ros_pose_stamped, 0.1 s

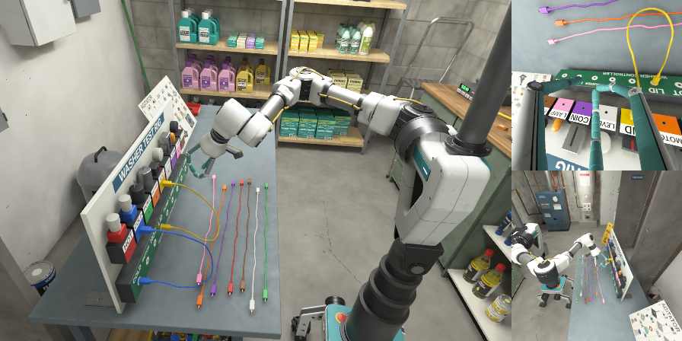R 694 -141 195, 48 -22 -85, 45 90 2, 21, tips 0 -40 200, 5 3 199, -5 0 198. Base. Camera 395 642 783, 10 -81 -57, -99 -16 6
pose: {position: {x: 0.6941, y: -0.1406, z: 0.1947}, orientation: {x: 0.223, y: 0.936, z: -0.053, w: 0.268}}
gripper: {position: 0.0207}
thumb: {thumb_x: 0.0000, thumb_y: -0.0397, thumb_z: 0.1995}
index: {index_x: 0.0053, index_y: 0.0025, index_z: 0.1989}
middle: {middle_x: -0.0047, middle_y: 0.0002, middle_z: 0.1978}
base: {forward: 0.0000, left: 0.0000, turn_left: 0.000}

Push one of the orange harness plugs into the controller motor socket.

pose: {position: {x: 0.6854, y: -0.1765, z: 0.1702}, orientation: {x: 0.327, y: 0.905, z: -0.083, w: 0.260}}
gripper: {position: 0.0176}
thumb: {thumb_x: 0.0000, thumb_y: -0.0388, thumb_z: 0.1992}
index: {index_x: 0.0030, index_y: 0.0013, index_z: 0.1980}
middle: {middle_x: -0.0029, middle_y: 0.0006, middle_z: 0.1972}
base: {forward: 0.0000, left: -0.0001, turn_left: 0.000}
